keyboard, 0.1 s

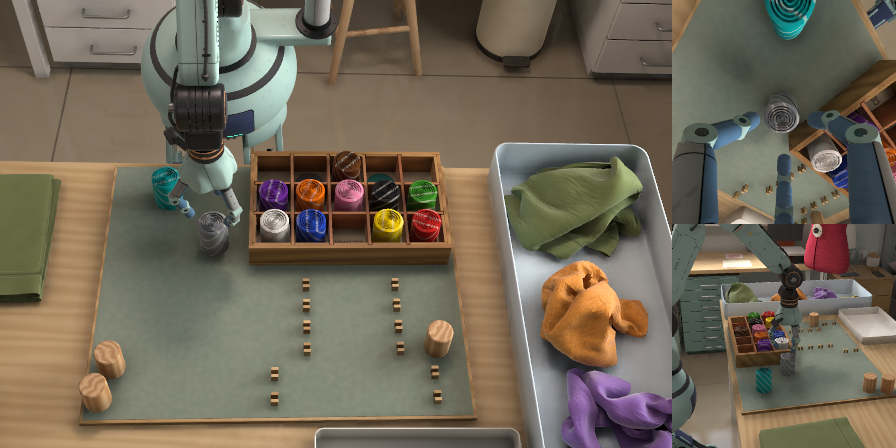R -156 1258 941, 0 100 0, 95 -1 30, 62, tips 0 -39 146, 34 19 147, -34 20 147. Base. Camera 2206, 4 81 59, 100 -5 0

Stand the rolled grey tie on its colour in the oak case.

> f3
